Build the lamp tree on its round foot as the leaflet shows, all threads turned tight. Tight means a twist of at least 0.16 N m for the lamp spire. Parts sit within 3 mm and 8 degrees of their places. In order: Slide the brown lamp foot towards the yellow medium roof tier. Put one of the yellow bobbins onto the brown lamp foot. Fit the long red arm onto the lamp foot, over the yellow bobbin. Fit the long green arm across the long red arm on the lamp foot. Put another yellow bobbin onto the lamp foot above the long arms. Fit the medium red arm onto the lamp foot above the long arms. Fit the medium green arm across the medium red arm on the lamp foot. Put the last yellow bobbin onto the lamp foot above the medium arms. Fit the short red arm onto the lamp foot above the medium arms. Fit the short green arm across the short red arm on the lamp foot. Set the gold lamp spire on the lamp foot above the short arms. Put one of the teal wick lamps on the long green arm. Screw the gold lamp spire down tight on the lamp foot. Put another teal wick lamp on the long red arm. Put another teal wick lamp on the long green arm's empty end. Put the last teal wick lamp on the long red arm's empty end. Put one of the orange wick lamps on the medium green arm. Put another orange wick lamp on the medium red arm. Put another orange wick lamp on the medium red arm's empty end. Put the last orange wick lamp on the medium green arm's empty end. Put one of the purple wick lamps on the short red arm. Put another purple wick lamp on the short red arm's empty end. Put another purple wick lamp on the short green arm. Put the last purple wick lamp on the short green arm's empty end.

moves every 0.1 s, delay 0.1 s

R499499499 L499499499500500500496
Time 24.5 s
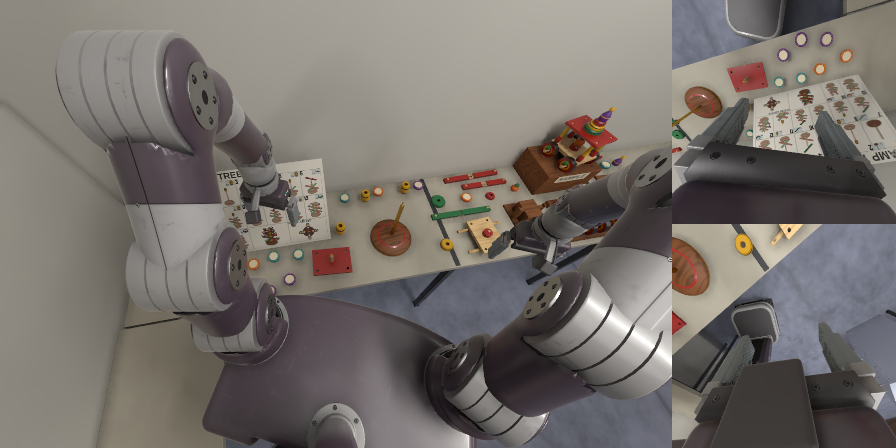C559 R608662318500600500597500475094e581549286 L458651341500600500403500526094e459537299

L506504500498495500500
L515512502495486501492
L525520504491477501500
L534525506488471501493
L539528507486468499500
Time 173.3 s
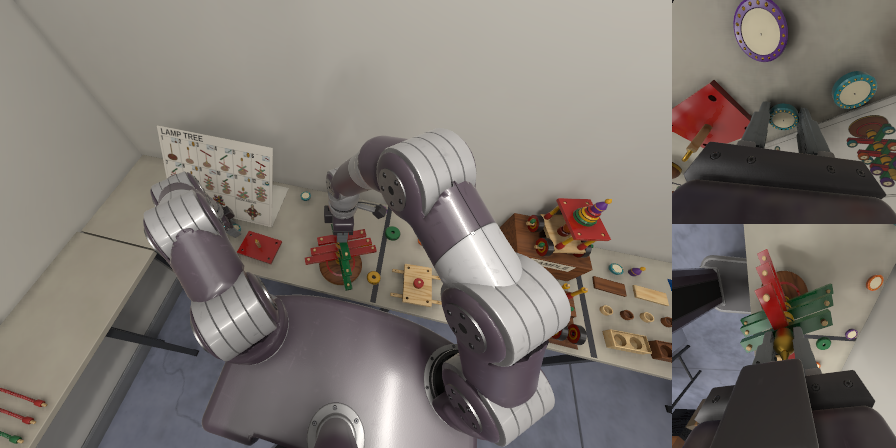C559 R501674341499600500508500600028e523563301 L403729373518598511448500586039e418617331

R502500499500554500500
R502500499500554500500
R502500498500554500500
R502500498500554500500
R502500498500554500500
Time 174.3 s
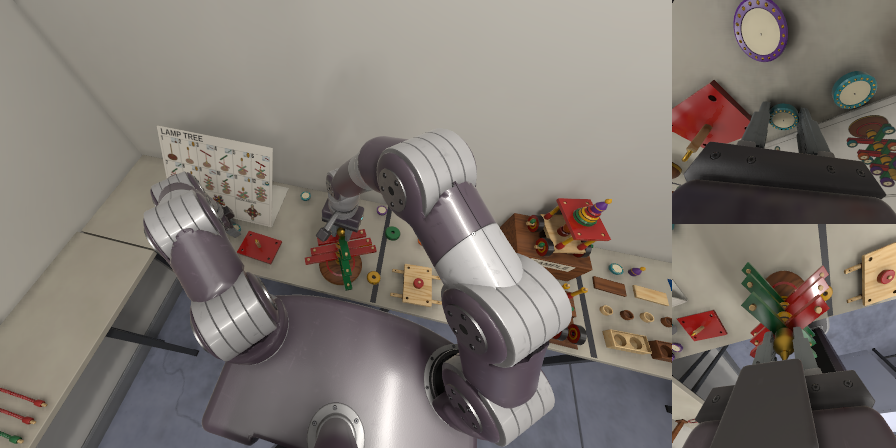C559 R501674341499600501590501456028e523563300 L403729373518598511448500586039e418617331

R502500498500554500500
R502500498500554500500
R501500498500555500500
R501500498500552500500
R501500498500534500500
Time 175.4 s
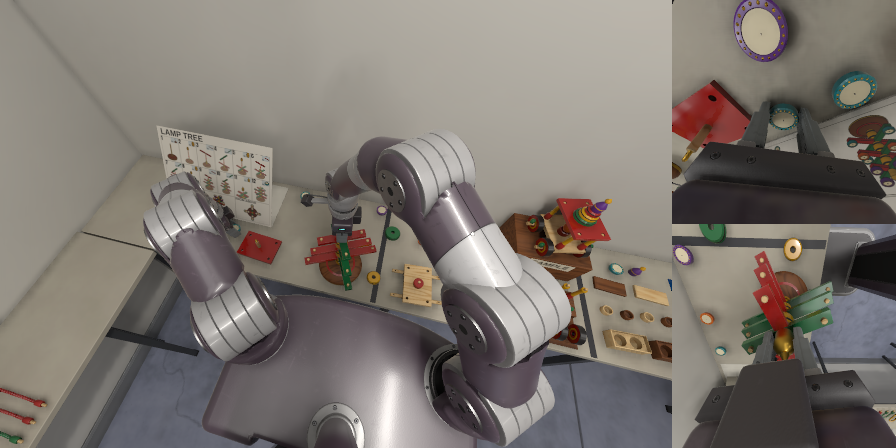C559 R501674341500600501496501400044e523563300 L403729373518598511449500586039e418617331

hold
R500498499 L501498498
R500488499 L500488498500499500500
R502476498 L499474498500497500500
R506469497 L495460496500491500500
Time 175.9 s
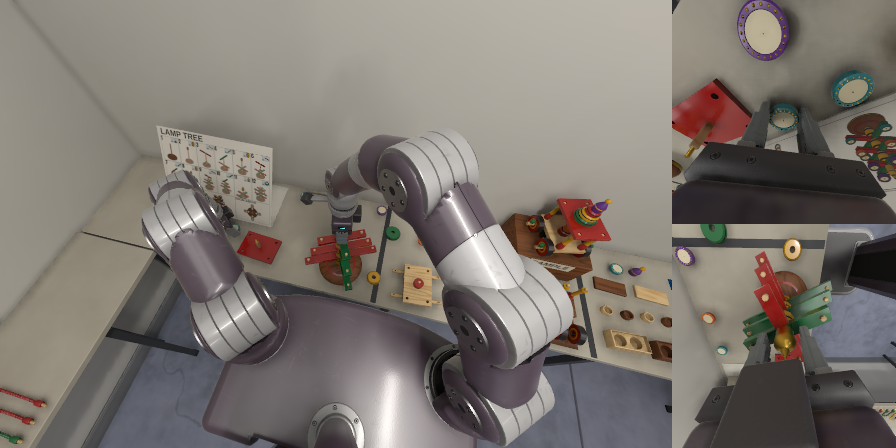C559 R501671341500600501495501400044e523562299 L403726373517598511448499585039e418616331

R513470496500499500503 L491453492500485500500
R526484495500497500500 L487450490500479500500
R538500494500495500500 L485450488499475499500
R547511493499495500500 L484450488499473499500
R551513493500494500503 L483450488499473500500
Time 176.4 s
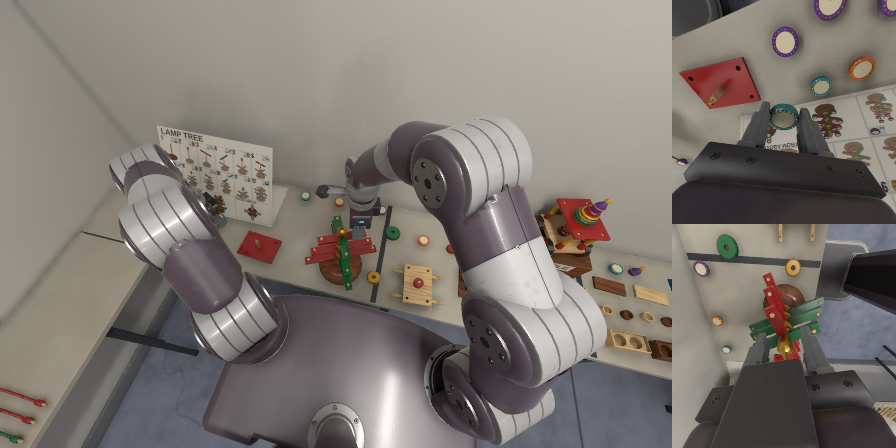C559 R516664339499600500501500400047e533554296 L396700369512598517419499559039e417589324

R552513491500494499500 L483450488499473500500
R552513491500494499500 L483450488500473500500
R552513491500494499500 L482450487500473500500
R552514491500494499504 L482450487499473500500
R552514492501494499500e528503508 L483450487499473499500e504482491
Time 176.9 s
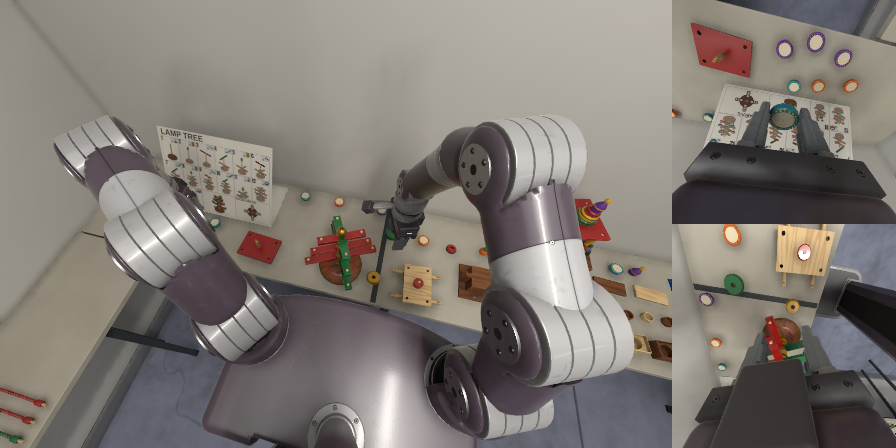C559 R540670336500600500511500401054e544554297 L387677363503598521402499519039e419572317

R553514492501494500500e516502505 L483451488500473499500e508472482
R553513492500494499500e531507506 L486458489500477500500e504483490
R551513492500494499503e517505503 L490468490500483500500e505481490
R543511493500495499500 L494483494500491500500
R533508495500497500500 L498493497
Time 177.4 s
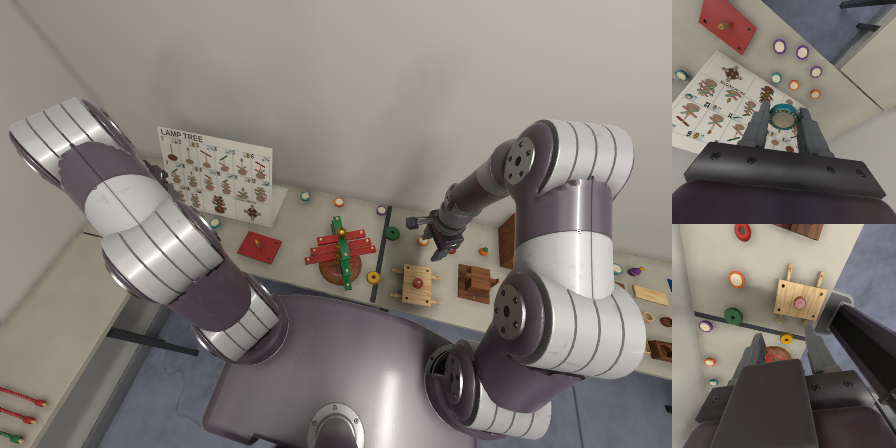C559 R566678332500600501521501402057e559558300 L379657359495598520402500480039e422560308

R519505497500498500500 L500499499
hold
hold
hold
hold
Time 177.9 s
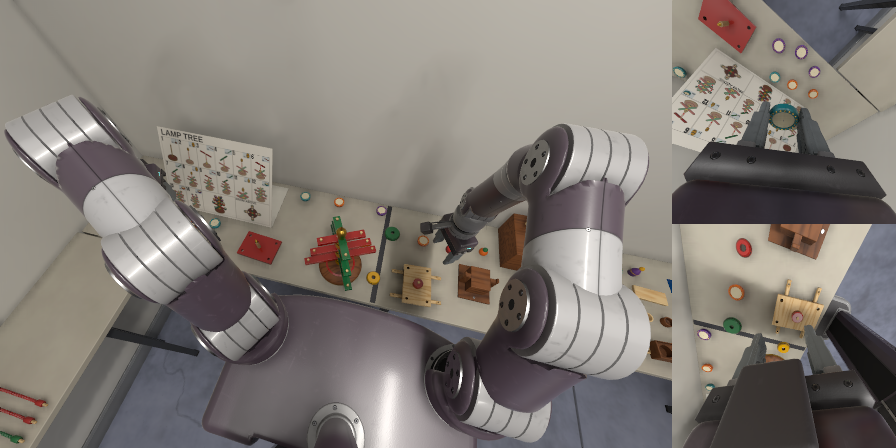C559 R572680332500600501524501403057e565560300 L379657359495598520402500480039e423559308

R501499499
hold
L502499499
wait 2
L501498498
hold
B500498500
